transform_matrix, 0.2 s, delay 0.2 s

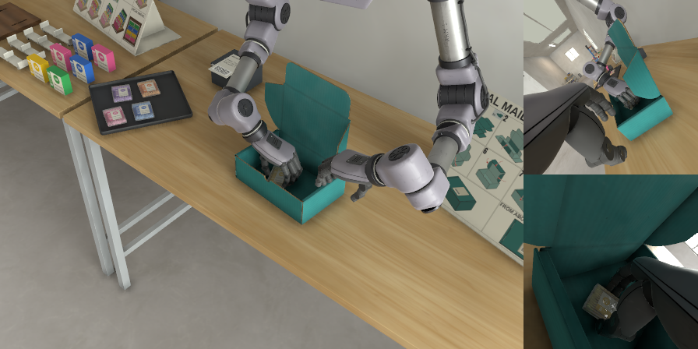R 133 -42 838, 0 0 -100, -16 99 0, 47, tips 15 16 124, 23 78 125, 5 77 125, -13 76 122, -33 73 109. L 265 165 987, -10 -24 -97, 35 90 -26, 52, tips 15 -13 124, 23 -80 126, 5 -80 125, -14 -81 122, -35 -81 109. Base. Camera 1239 415 1915, -67 -31 -67, -42 91 0
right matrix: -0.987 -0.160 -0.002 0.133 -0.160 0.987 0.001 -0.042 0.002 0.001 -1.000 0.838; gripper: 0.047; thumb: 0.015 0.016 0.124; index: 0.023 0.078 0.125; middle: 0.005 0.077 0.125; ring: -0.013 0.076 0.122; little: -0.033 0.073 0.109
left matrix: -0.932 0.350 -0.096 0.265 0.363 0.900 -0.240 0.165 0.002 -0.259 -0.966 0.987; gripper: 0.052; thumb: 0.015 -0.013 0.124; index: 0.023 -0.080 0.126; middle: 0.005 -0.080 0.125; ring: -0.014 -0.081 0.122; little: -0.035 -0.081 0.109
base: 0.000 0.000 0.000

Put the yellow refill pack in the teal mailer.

right matrix: -0.987 -0.160 -0.002 0.133 -0.160 0.987 0.001 -0.042 0.002 0.002 -1.000 0.838; gripper: 0.055; thumb: 0.015 0.011 0.124; index: 0.023 0.082 0.125; middle: 0.005 0.082 0.125; ring: -0.014 0.081 0.122; little: -0.035 0.077 0.109
left index: 0.024 -0.081 0.125; little: -0.035 -0.080 0.109
